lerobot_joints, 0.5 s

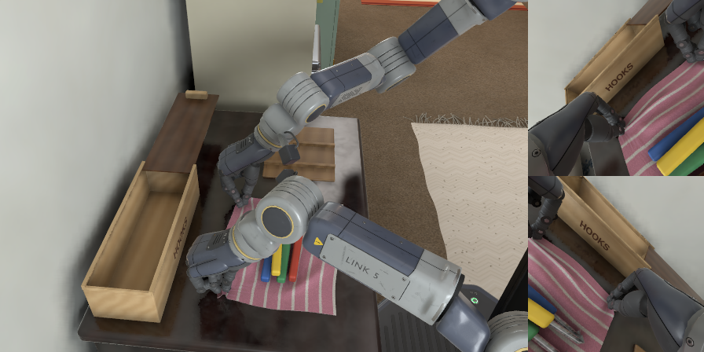R joints 14 42 -67 81 13 -72 48, 550 0 15, -3 0 -100, 99 12 -3, 0, tips 16 42 126, 24 49 125, 7 46 125, -10 41 56, -22 42 51. L joints 52 41 -76 89 29 -64 17, 555 202 16, -2 1 -100, -98 20 2, 0, tips 15 -39 126, 24 -48 125, 8 -51 126, -10 -41 57, -22 -41 52. Torso joints 522. Base. Camera 443 651 626, 7 -76 -64, -100 -10 0
{"right_j1.pos": 14.3, "right_j2.pos": 42.0, "right_j3.pos": -67.1, "right_j4.pos": 80.6, "right_j5.pos": 12.5, "right_j6.pos": -72.3, "right_j7.pos": 48.0, "right_grip.pos": 0, "right_thumb_x.pos": 16.5, "right_thumb_y.pos": 42.4, "right_thumb_z.pos": 125.6, "right_index_x.pos": 24.0, "right_index_y.pos": 49.2, "right_index_z.pos": 125.4, "right_middle_x.pos": 7.5, "right_middle_y.pos": 45.7, "right_middle_z.pos": 125.3, "right_ring_x.pos": -10.0, "right_ring_y.pos": 41.4, "right_ring_z.pos": 56.4, "right_little_x.pos": -21.8, "right_little_y.pos": 41.7, "right_little_z.pos": 51.4, "left_j1.pos": 51.6, "left_j2.pos": 41.1, "left_j3.pos": -76.0, "left_j4.pos": 88.9, "left_j5.pos": 29.0, "left_j6.pos": -63.6, "left_j7.pos": 17.3, "left_grip.pos": 0, "left_thumb_x.pos": 15.5, "left_thumb_y.pos": -39.1, "left_thumb_z.pos": 126.2, "left_index_x.pos": 24.2, "left_index_y.pos": -48.0, "left_index_z.pos": 125.0, "left_middle_x.pos": 7.7, "left_middle_y.pos": -51.0, "left_middle_z.pos": 126.5, "left_ring_x.pos": -10.2, "left_ring_y.pos": -41.1, "left_ring_z.pos": 57.0, "left_little_x.pos": -21.7, "left_little_y.pos": -41.1, "left_little_z.pos": 51.7, "t1.pos": 521.8, "forward.pos": 0.0, "left.pos": 0.0, "turn_left.pos": 0.0}

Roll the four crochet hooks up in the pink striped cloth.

{"right_j1.pos": 14.2, "right_j2.pos": 42.2, "right_j3.pos": -66.9, "right_j4.pos": 81.3, "right_j5.pos": 12.8, "right_j6.pos": -73.3, "right_j7.pos": 48.0, "right_grip.pos": 20, "right_thumb_x.pos": 14.9, "right_thumb_y.pos": 22.4, "right_thumb_z.pos": 125.9, "right_index_x.pos": 26.7, "right_index_y.pos": 72.0, "right_index_z.pos": 127.5, "right_middle_x.pos": 8.4, "right_middle_y.pos": 72.0, "right_middle_z.pos": 127.4, "right_ring_x.pos": -10.4, "right_ring_y.pos": 41.3, "right_ring_z.pos": 61.9, "right_little_x.pos": -20.9, "right_little_y.pos": 39.7, "right_little_z.pos": 55.2, "left_j1.pos": 51.4, "left_j2.pos": 41.2, "left_j3.pos": -75.8, "left_j4.pos": 89.2, "left_j5.pos": 29.3, "left_j6.pos": -64.1, "left_j7.pos": 17.5, "left_grip.pos": 0, "left_thumb_x.pos": 15.4, "left_thumb_y.pos": -40.1, "left_thumb_z.pos": 123.7, "left_index_x.pos": 24.2, "left_index_y.pos": -56.1, "left_index_z.pos": 125.0, "left_middle_x.pos": 7.1, "left_middle_y.pos": -56.1, "left_middle_z.pos": 125.0, "left_ring_x.pos": -10.1, "left_ring_y.pos": -41.4, "left_ring_z.pos": 60.0, "left_little_x.pos": -21.5, "left_little_y.pos": -41.4, "left_little_z.pos": 53.5, "t1.pos": 521.3, "forward.pos": -0.1, "left.pos": 0.0, "turn_left.pos": 0.0}
